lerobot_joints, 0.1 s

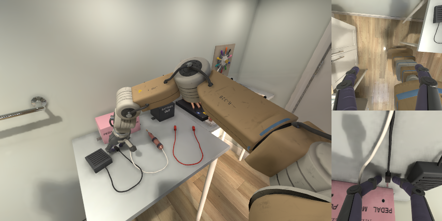R joints 107 19 -123 80 -48 -6 56, 581 -201 16, 46 6 -88, -12 99 0, 22, tips 0 -19 146, 0 20 146. L joints 165 12 -140 87 -80 69 -133, 359 254 333, 0 0 -100, 0 -100 0, 126, tips 0 75 146, 0 -74 147. Torso joints 401. Base. Head -42 32. Camera 99 -60 492, 63 -57 -53, -67 -74 0
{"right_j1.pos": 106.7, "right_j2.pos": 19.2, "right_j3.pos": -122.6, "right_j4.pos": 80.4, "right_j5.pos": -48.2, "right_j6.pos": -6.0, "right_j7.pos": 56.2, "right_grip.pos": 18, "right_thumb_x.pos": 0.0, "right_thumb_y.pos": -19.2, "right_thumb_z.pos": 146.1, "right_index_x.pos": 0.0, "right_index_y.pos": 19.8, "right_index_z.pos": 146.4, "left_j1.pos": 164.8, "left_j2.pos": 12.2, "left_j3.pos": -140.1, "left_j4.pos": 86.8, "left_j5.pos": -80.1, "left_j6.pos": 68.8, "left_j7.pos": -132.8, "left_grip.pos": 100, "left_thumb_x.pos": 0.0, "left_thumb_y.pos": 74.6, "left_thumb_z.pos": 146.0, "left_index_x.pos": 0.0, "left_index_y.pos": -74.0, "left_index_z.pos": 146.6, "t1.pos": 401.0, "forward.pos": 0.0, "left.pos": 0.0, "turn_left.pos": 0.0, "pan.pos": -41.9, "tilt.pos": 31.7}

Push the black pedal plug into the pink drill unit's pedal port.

{"right_j1.pos": 106.7, "right_j2.pos": 19.2, "right_j3.pos": -122.6, "right_j4.pos": 80.4, "right_j5.pos": -48.1, "right_j6.pos": -6.0, "right_j7.pos": 56.2, "right_grip.pos": 12, "right_thumb_x.pos": 0.0, "right_thumb_y.pos": -14.3, "right_thumb_z.pos": 146.1, "right_index_x.pos": 0.0, "right_index_y.pos": 15.8, "right_index_z.pos": 146.4, "left_j1.pos": 164.8, "left_j2.pos": 12.2, "left_j3.pos": -140.1, "left_j4.pos": 86.8, "left_j5.pos": -80.1, "left_j6.pos": 68.8, "left_j7.pos": -132.8, "left_grip.pos": 100, "left_thumb_x.pos": 0.0, "left_thumb_y.pos": 74.6, "left_thumb_z.pos": 146.0, "left_index_x.pos": 0.0, "left_index_y.pos": -74.0, "left_index_z.pos": 146.6, "t1.pos": 401.0, "forward.pos": 0.2, "left.pos": 0.0, "turn_left.pos": 0.0, "pan.pos": -41.8, "tilt.pos": 31.7}
